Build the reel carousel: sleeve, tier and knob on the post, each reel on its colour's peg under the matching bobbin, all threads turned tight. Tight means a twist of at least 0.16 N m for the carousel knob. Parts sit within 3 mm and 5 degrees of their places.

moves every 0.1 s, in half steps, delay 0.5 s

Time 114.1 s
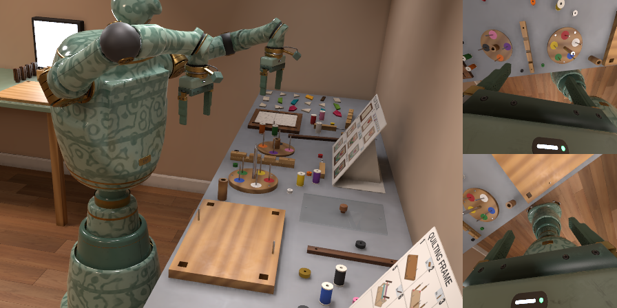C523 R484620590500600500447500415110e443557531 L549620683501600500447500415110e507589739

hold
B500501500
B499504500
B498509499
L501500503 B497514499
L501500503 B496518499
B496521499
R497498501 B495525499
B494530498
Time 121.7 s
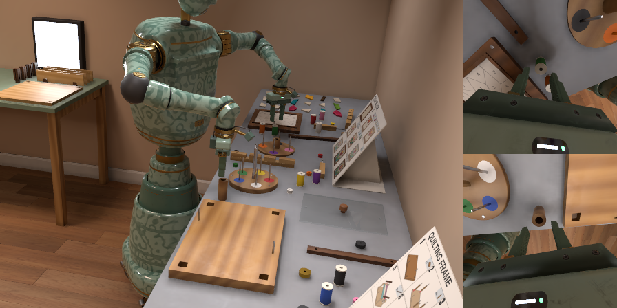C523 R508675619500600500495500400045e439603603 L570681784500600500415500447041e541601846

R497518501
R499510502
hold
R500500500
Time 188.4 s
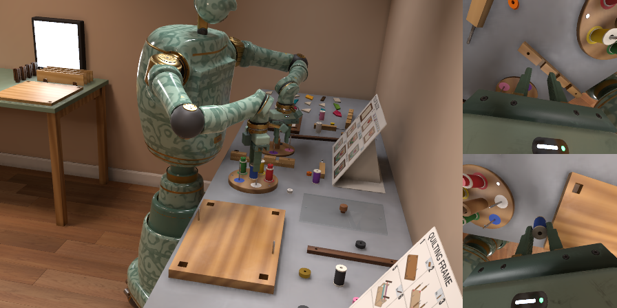C523 R531667613500600500524500403027e477612565 L567675697500600500403500475033e588611765

B494533464
B495527470
B496522476
B497516483
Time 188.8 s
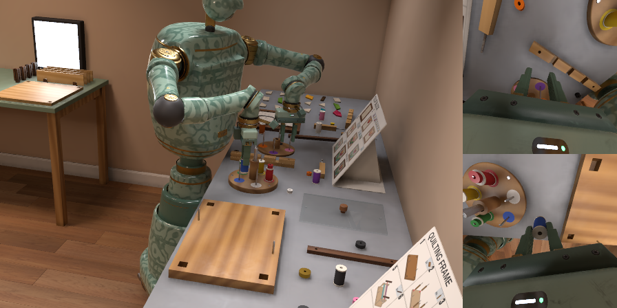C523 R525667624500600500509500400027e463612585 L573675701500600500400500491033e605611766

B498509490
hold
hold
hold
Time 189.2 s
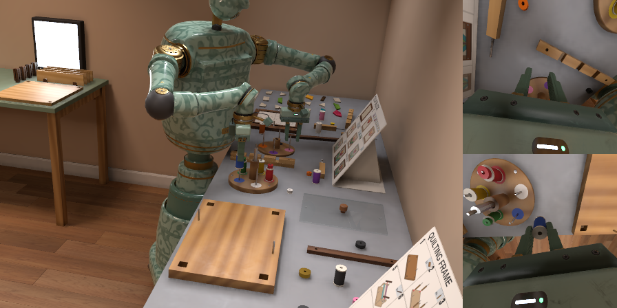C523 R522667631500600500500500400027e457612598 L577675703500600500400500500033e615611765

hold
R501498506500502500500 L502500504
R504496519500512500500 L514498522
R507496539500522500500 L528498544500500500503
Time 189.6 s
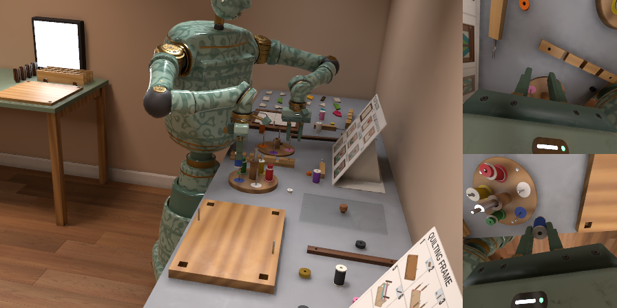C523 R522667632500600500498500400027e456612600 L578675703500600500400500502033e617611764

R510494553500526500500 L542498566
R512492557500528500500 L552498580500498500504
R510492548500524500500 L556498585
R507494536500516500500 L554498586500500500506
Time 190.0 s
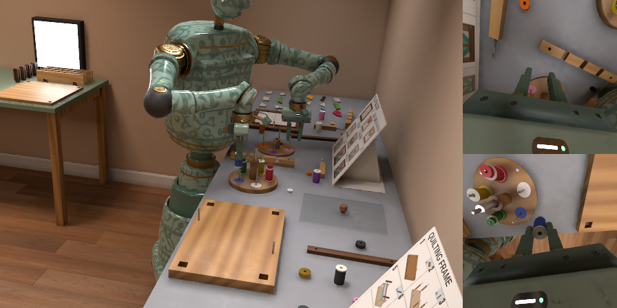C523 R522667634500600500494500400027e457612600 L579675705500600500400500502033e617611767

R502500521 L553496588
L552498590
R500502500 L551498589500498500500
L549498590
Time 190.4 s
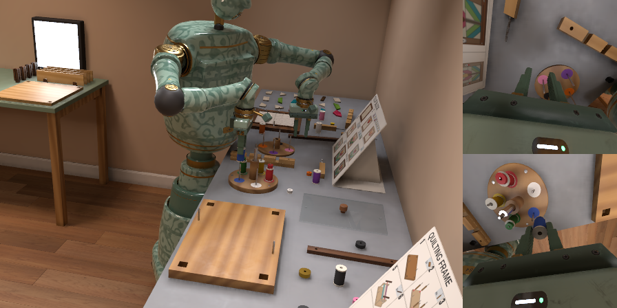C523 R524665645500600500474500403027e467610601 L590674721500600500400500501037e613607790

L547496594
L544496594
L542498595503498499500e440474551
L538498597e440482544
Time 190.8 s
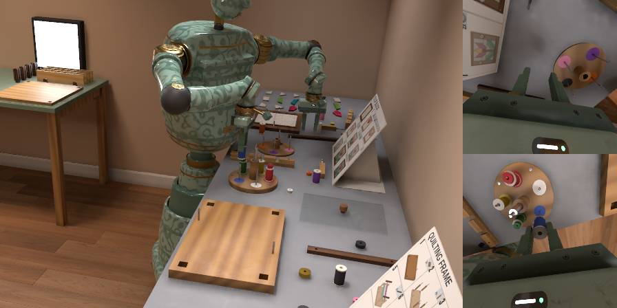C523 R525665648500600500471500404027e469609601 L602674741500600499400500501039e601600812

R500498500500502500500 L535498597500498500500e437484542
R499498502 L529498598
L526500599
L524504599
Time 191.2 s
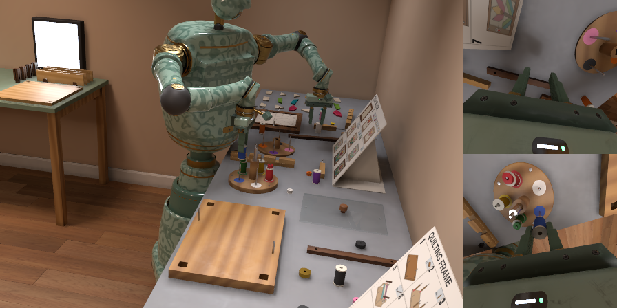C523 R525666648500600500471500404027e469610601 L612673762500600500400500500039e587593825

R500500500 L523512594e464498517
L521520582e474508513
L515528556
L507530532501498498500
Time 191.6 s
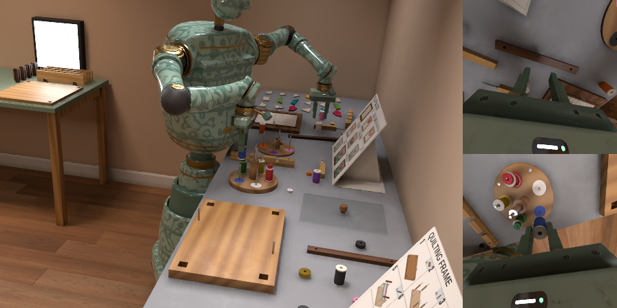C523 R525665648500600500470500404027e469610601 L620673783500600499400500499039e574590833

L504520512
L501508503
hold
hold
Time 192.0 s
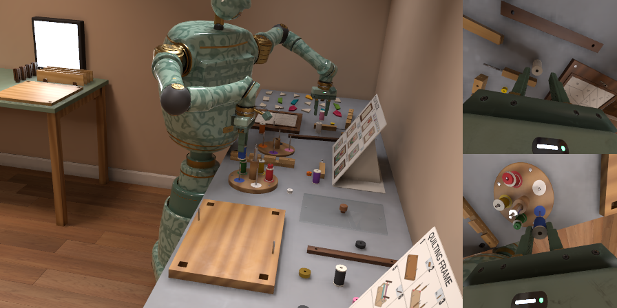C523 R525665648500600500470500404027e469609601 L624678801500600499400500499039e569590835

hold
R497514501 L499516497
R493526503503500499500 L498532496
R494526501 L498538499
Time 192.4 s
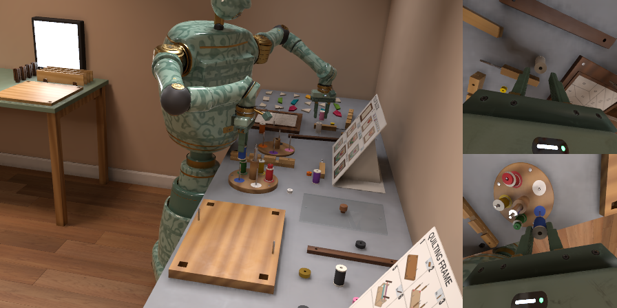C523 R525665648500600500470500404027e469609601 L625681803500600500400500498039e570591835

R497518501 L499536502
R497518501 L498530499
R500520500 L499520502500500500483
R500532500 L499510502
R500544500
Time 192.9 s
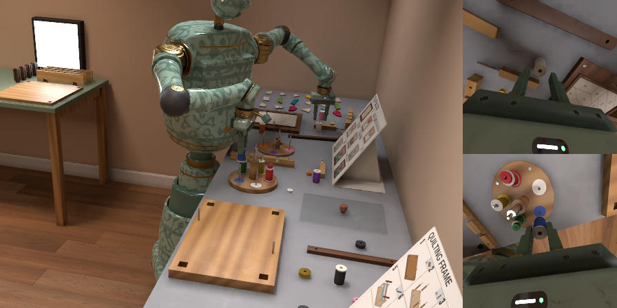C523 R524669648500600501470501404027e467613602 L625685802500600500400500498039e572592834

R498550499e492540512
R498548499e492540512
R499538502
R499528502
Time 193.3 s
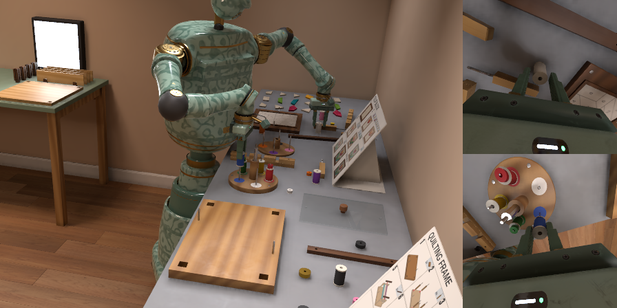C523 R524674648500600501470501405027e467616602 L624691802500600500400500498027e575593833

hold
R498504499
hold
hold
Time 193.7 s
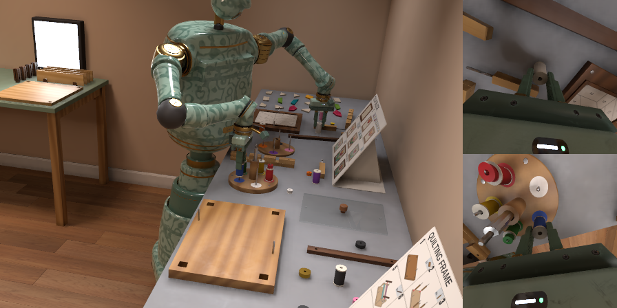C523 R524685648500600501470501405027e465624604 L624691802500600500400500498027e575593833

R498500499499500502514
hold
hold
hold
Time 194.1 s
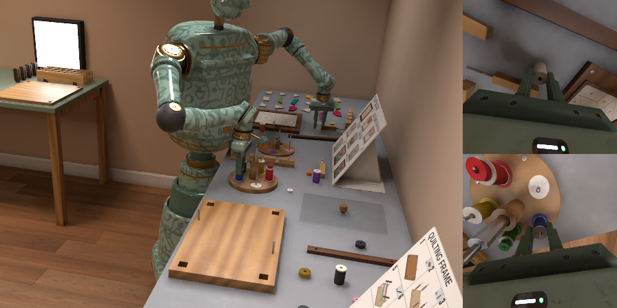C523 R524687648500600501470501404027e465625605 L624691802500600500400500498027e575593833

R502486501 L498486499
R502464501 L499460497e479494510
R499446484 L498432496e469486513
R497440459500502500500 L497412491e466478513
R497450434 L492410470e478478507
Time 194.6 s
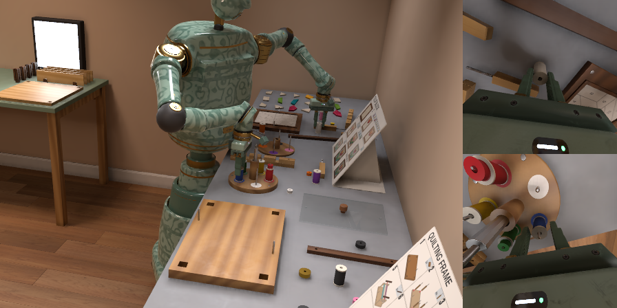C523 R524687648499600501470501404041e465625605 L624691802500600500400500498027e575593833

R498466416500504500500 L485422441e494480501
R496482404 L478442419e516486491
R495490402500504500500 L476462405499502502500e532494486
R497496403 L473478399e545504480
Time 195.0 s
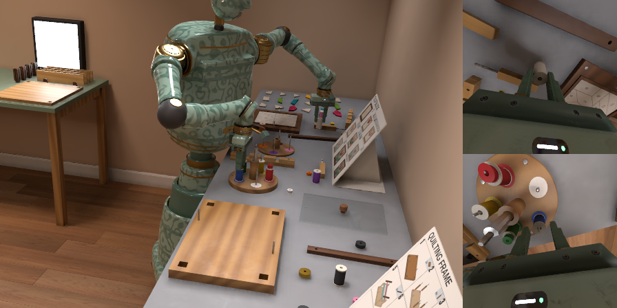C523 R524679645500600501470501405041e464618602 L624681802501600500400500498027e569590835

R497498403497504501500 L473488396e558510472
R494498403 L473492396500500500500e566516465
R495498402498504499500 L473494396e571524457
R497500403 L473494396500502500500e574530449
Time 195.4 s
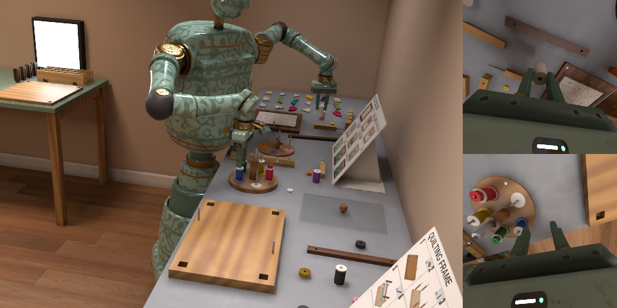C523 R523672626500600501468501405041e454613600 L620665788501600500400501499027e571587834

R497502403497502501500 L470492396
R497506410497504501500 L469492398
R497506420 L466492398
R497510442 L463494399
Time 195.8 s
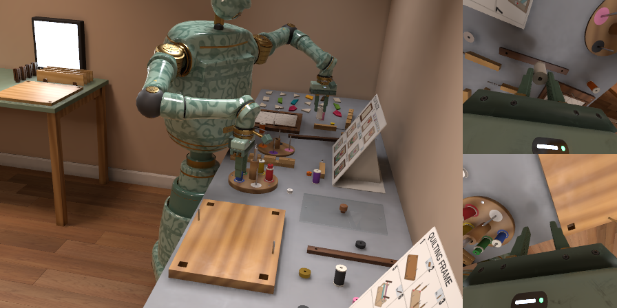C523 R523672605500600501466501406041e450612600 L614663765500600500400500499027e585591827

R498514464 L462494401
R500512483 L458492403500502500500e554526394
R501506496 L455492403
R500502500500502500500 L452492404
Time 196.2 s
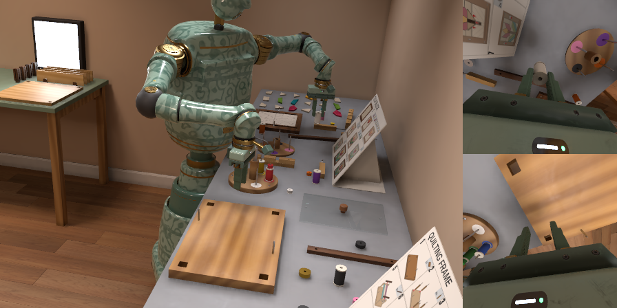C523 R522672584500600501463500407041e452613600 L607661742500600500400500500027e601599811

L451492405
L447492407
L445492408
L442492411
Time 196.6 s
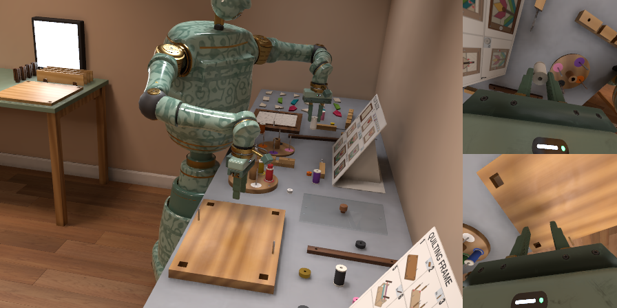C523 R522675577500600500463500407041e453614601 L598660720500600501400500501027e613606788

L439492412
L438492413497502501500
L434492416e471500397
L433492417e463500399
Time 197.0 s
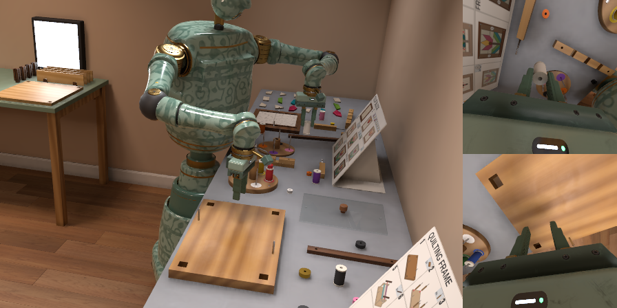C523 R522675577500600500462500407041e453614601 L587658699500600501400500501027e617607761

L433492417e455496403
L433492417e449496409
L432492416e443496414
L433496417e436498417
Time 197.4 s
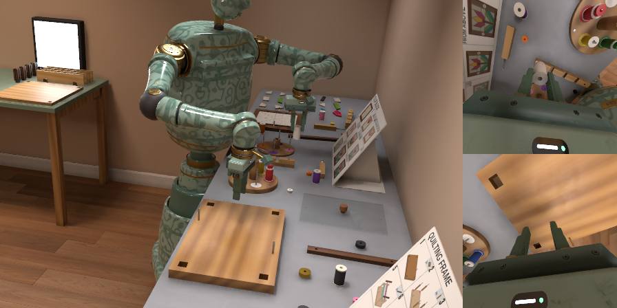C523 R522675577500600500462500407041e453614601 L574657679500600501400500502027e613606736

L433500417497502501500e430500422
L435512421e427512433
L443526428e428524445
L458538449
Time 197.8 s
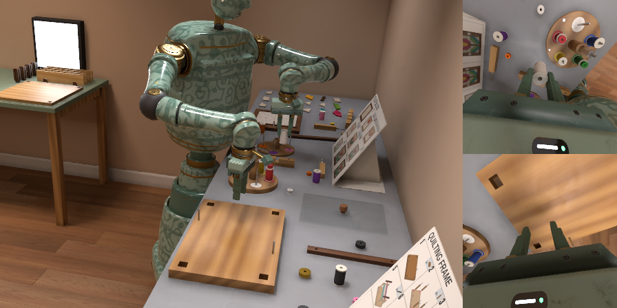C523 R522675577500600500462500407041e453614601 L558655661500600501400500502027e601604715

L478544472
L494534488
L501518496
hold
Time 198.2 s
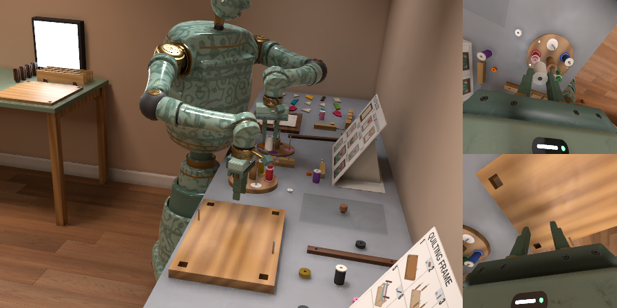C523 R522675577500600500462500407041e453614601 L543657643500600501400500502027e585606700

L501502503
hold
hold
hold
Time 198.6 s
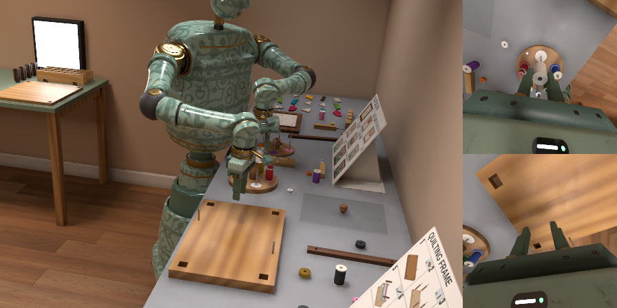C523 R522675577500600500462500407041e453614601 L539664637500600500400500502027e580611697

L500498500
hold
hold
hold
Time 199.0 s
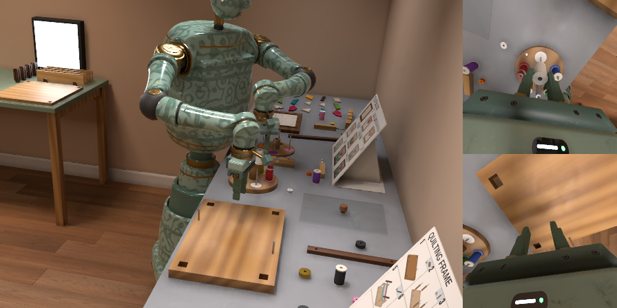C523 R522675577500600500462500407041e453614601 L539665638500600500400500502027e580611698

L497510505
L493522507
R502498501 L495522507499500502500
L498518503
L500514500
L500514500
L499518502
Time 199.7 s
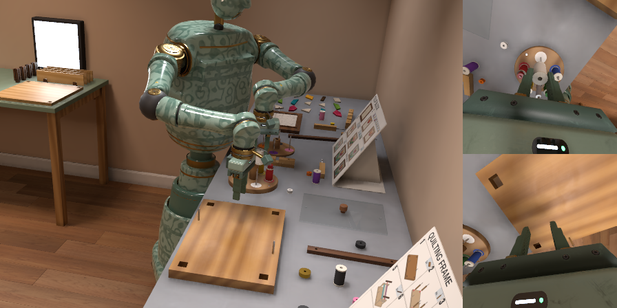C523 R522675577500600500462500407041e453614601 L538666638500600500400500502027e580613698

L499526502
L499536502
L499544502
L500544500
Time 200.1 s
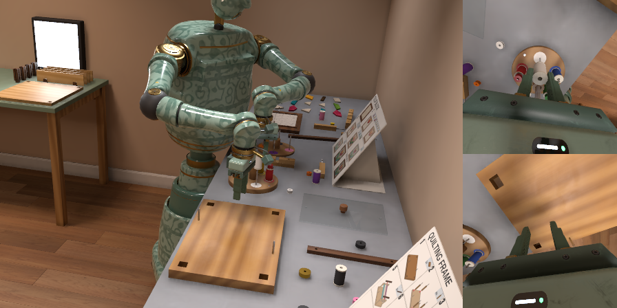C523 R522675577500600500462500407041e453614601 L538670638499600500400499502027e580615698

L501540503
L501530503
L500522500
hold
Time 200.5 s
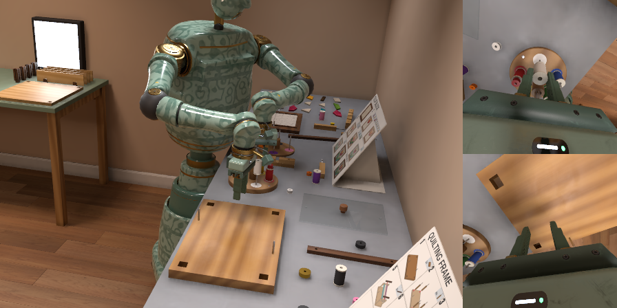C523 R522675577500600500462500407041e453614601 L538678638499600500400499502027e578620699

L499502502
hold
hold
hold
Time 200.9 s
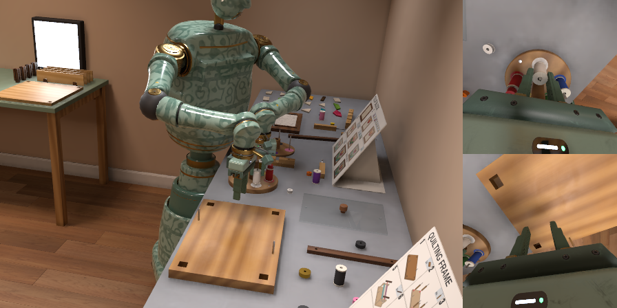C523 R522675577500600500462500407041e453614601 L538686638499600500400499502027e577624700

hold
L500500500500500500514
hold
hold
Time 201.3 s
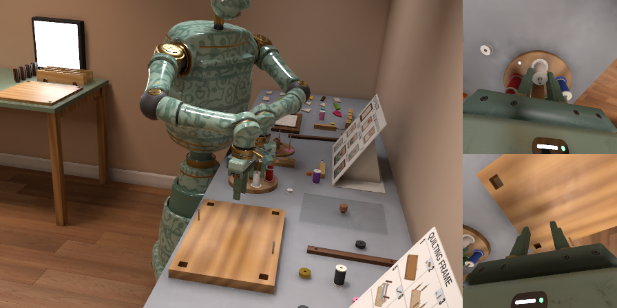C523 R522675577500600500462500407041e453614601 L538687638499600499400499502027e577625700

hold
L500484500
L500458500
R506498512 L499432502500498500500
R522498532 L499412502500494500500
R541498553500498500497 L506404509500492500500
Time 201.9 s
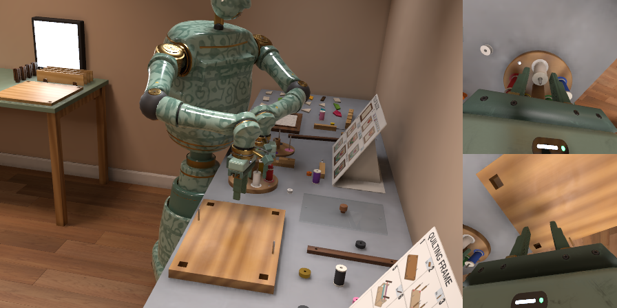C523 R522675577500600500462500407041e453614601 L538687638499600500400499502041e577625700

R555498568 L514404522501490498500
R563498578 L529420542503490499497e547448523
R564498583500500500494 L545446565502490501500
R566498584500498500493 L555472582502490501500
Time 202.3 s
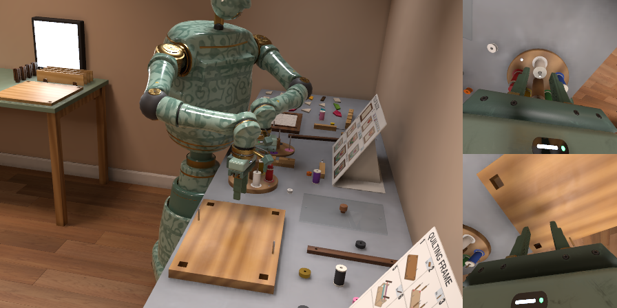C523 R523675579500600500462500407041e454614601 L538676638499600499400499501041e580616699

R565498582 L558490589502490501500
R564498583 L558502589503490499500e566500577
R564498583 L557508590503490499500e560506583
R565500582 L558510591503490499500e553502588
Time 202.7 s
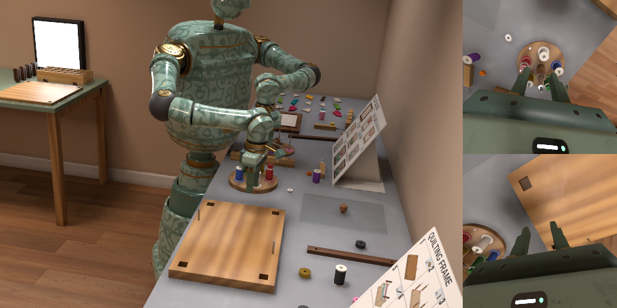C523 R535675594500600500463500407035e465615602 L543657645499600499400499494038e591605704

R565502582 L559510590503490499500e547504594
R562508579499498497500 L559510590502488501500e541506602
R556516573 L559510590502488501500e534506606
R543524557 L557510590503490499497e525506608
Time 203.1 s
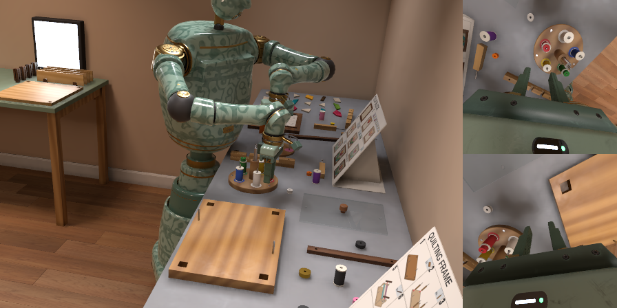C523 R550675612499600500464500407034e480615605 L555656664499600498401499486038e606604721

R527530535500500500500 L557510590503490499500
R512526518 L557510590502490501500
R503514507 L555510589502490501500
R499506502 L554510591503490499500
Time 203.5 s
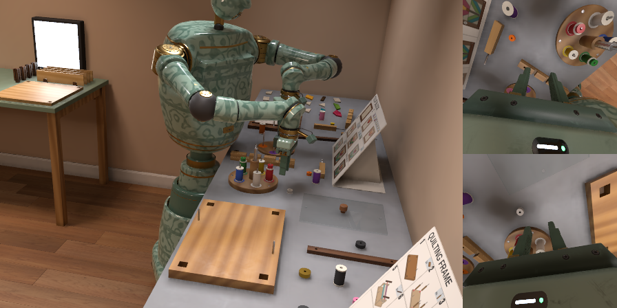C523 R564676630500600500465500406034e495617613 L569658683499600498402499478038e615605744

L553512593503490499500
L554510594503490499500
L552510594503490499500
L550510593500490500500
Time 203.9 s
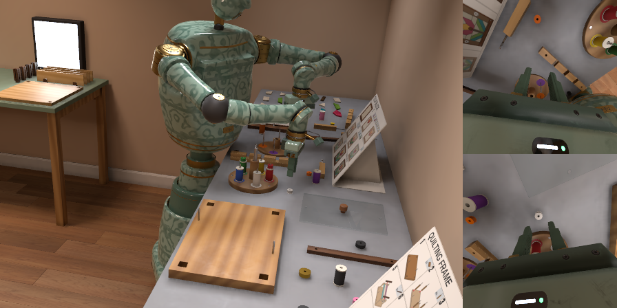C523 R569682637499600500465500406034e499620617 L582660702499600498404499471035e617606770

L550508593500490500500
L550508593501490498500
L548510592501488498500
L548510592500488500500
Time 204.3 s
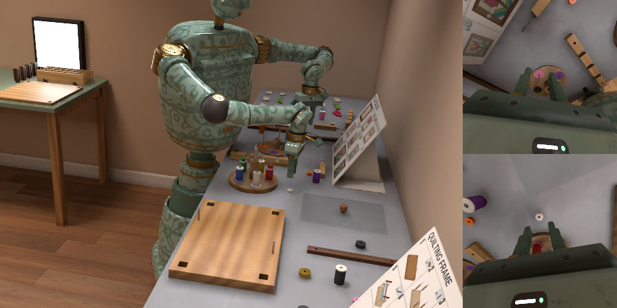C523 R569682637500600500465500406034e499620617 L594662722499600499407499464035e610603796

L547508594502490501500
L546508595503490499500
L546510595501490498500e445482540
L544508594501490498500e450488533
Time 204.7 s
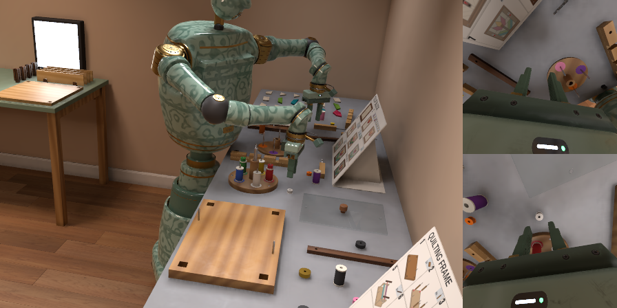C523 R569682637500600500465500406034e499620617 L605664743500600499410499457035e597597816

L542508595500490500500e458490525
L542510595500490500500e464492521
L542508595501490498500e470494516
L542508595501490498500e478500511
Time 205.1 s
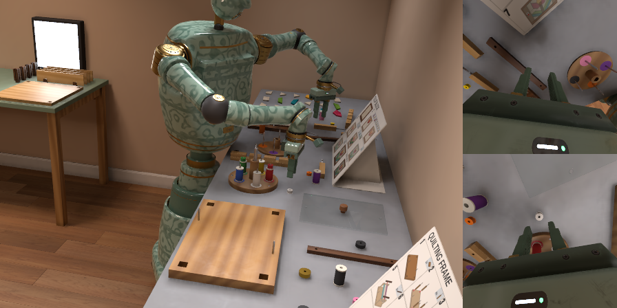C523 R569682637500600500465500406034e499620617 L616667763499600500414499450035e584591827

L542508597501490498500e485500507
L542508597501490498500e492504504
L540510596501490498500e499508502
L542510595501490498500e509510497
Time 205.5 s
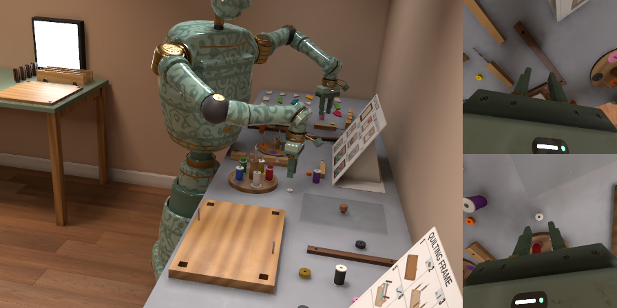C523 R569682637500600500465500406034e499620617 L626669784499600499418499443035e576589832

L543512593501490498500e513516495
L541520589501490498500
L538526582501490498500
L529532564503492499500
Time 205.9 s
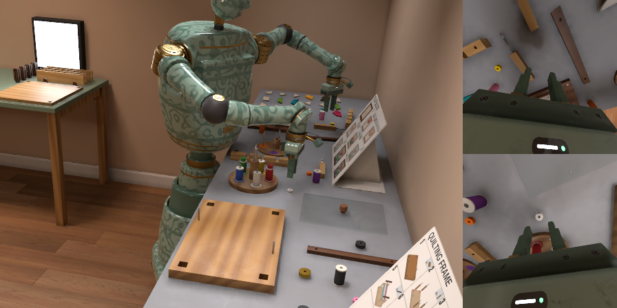C523 R569682637500600500465500406034e499620617 L635671806499600499422499437035e573590833

L517534539503494499500
L509526518
L505514503
L501506498
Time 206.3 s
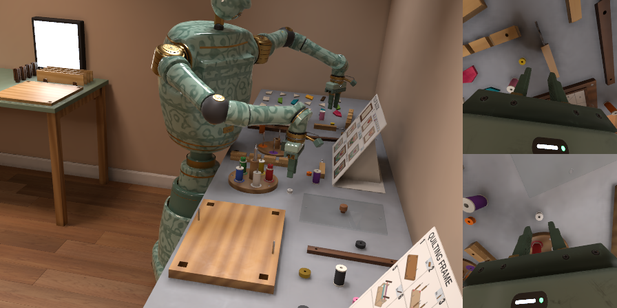C523 R569682637500600500465500406034e499620617 L645675826500600499427499431035e578594831

hold
hold
hold
R500522500
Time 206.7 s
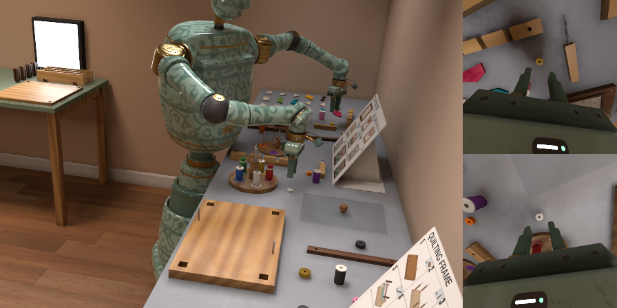C523 R569682637500600500465500406034e499620617 L648681834499600500430500429035e583596828

R501548498
R501560498
R502560501
R500548500
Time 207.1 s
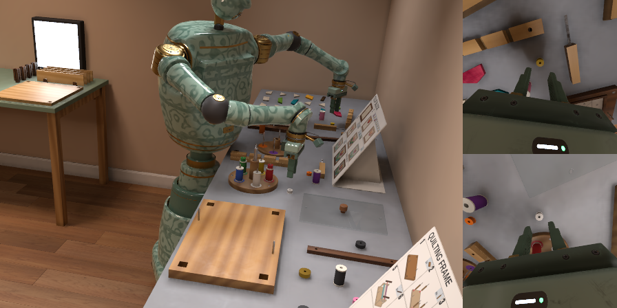C523 R569682637500600500465500406034e499620617 L648682834500600500430500429035e583596828

R498532499
R500514500
hold
hold
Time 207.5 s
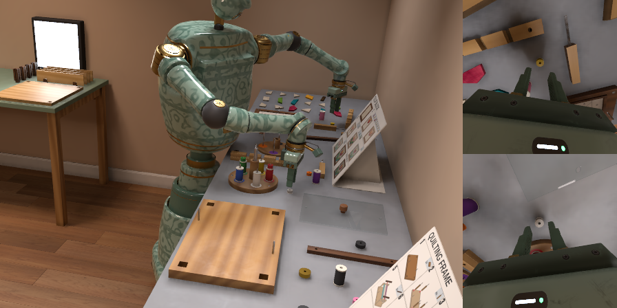C523 R570694637499600500465500406034e500627621 L648682834500600500430500429035e583596828

R499500502500500500481
hold
hold
hold
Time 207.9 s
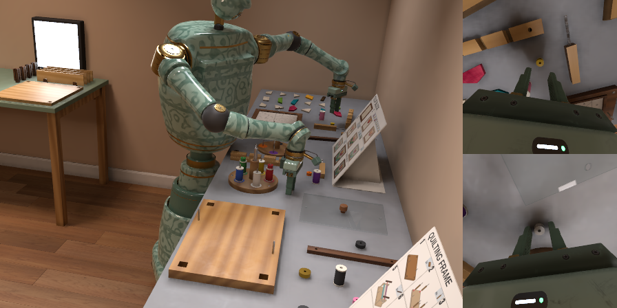C523 R570699637500600500465500406034e500629622 L648682834500600500430500429035e583596828

R498496499
R498476499
R500452500
R497430501500504500500
R490416500500508500500
